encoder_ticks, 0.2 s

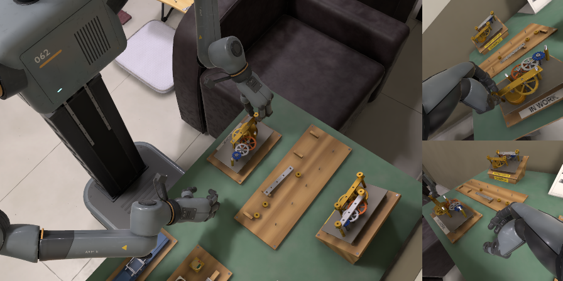R joints 30 46 -63 88 -91 29 -166, 440 21 63, -39 55 -74, 90 41 -16, 30, tips 17 23 123, 26 70 125, 6 70 125, -15 71 121. L joints -21 74 -31 129 0 -45 73, 406 304 87, 4 1 -100, -100 -4 -4, 5, tips 21 -36 122, 25 -59 124, 6 -55 123, -13 -41 59. Torso joints 806. Base. Camera 793 -231 1158, -35 32 -88, 75 65 -7
2394,2569,1334,3053,1016,2380,157,30,17,23,123,26,70,125,6,70,125,-15,71,121,1813,2886,1698,3517,2049,1540,2882,5,21,-36,122,25,-59,124,6,-55,123,-13,-41,59,806,0,0,2048

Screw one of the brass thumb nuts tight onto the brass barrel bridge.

2393,2570,1336,3053,1019,2381,153,30,17,23,123,26,69,125,6,70,125,-15,70,121,1830,2980,1679,3498,2102,1702,2800,0,20,-68,106,23,-40,115,6,-43,117,-13,-42,57,806,0,0,2048
